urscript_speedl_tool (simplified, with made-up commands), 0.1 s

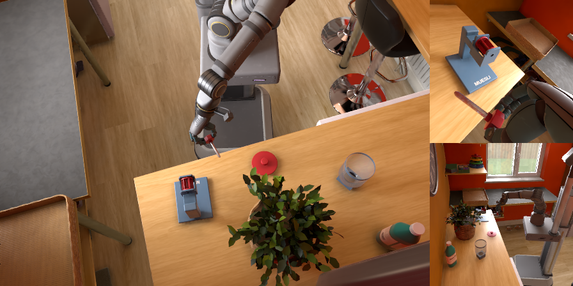R -100 990 453, 30 95 -6, -87 25 -42, 25, tips 12 21 104, 17 59 105, 3 58 105. Camera 1124, -7 91 40, 100 8 0

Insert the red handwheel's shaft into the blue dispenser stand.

speedl(in_tool([0.019, 0.163, -0.033, -0.09, 0.15, 0.50]), a=5)
rq_move(221)
set_thumb([0.000, 0.000, 0.000])
set_index([0.000, 0.000, 0.000])
set_middle([0.000, 0.000, 0.000])
